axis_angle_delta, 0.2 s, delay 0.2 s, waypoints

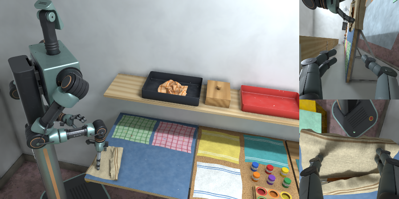R 160 -212 796, -4 3 -100, 58 82 0, 126, tips 0 -74 145, 12 73 146, -12 73 147. L 167 105 812, 57 -82 -8, -14 0 -99, 61, tips 0 40 146, 12 -39 147, -12 -39 147. Base. Camera -193 -1288 1975, 44 70 -56, 85 -52 2

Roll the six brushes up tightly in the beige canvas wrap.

right position: -0.1 0.0 -0.1; rotation: 0.14 0.59 -0.79 0.2; gripper: 12.6; thumb: 0.0 0.2 0.0; index: 0.0 -0.1 0.0; middle: 0.0 -0.2 0.1
left position: 0.1 0.0 0.0; gripper: 6.2; thumb: 0.0 0.0 0.0; index: 0.0 0.1 0.0; middle: 0.0 0.0 0.0
base: 0.0 0.0 0.0
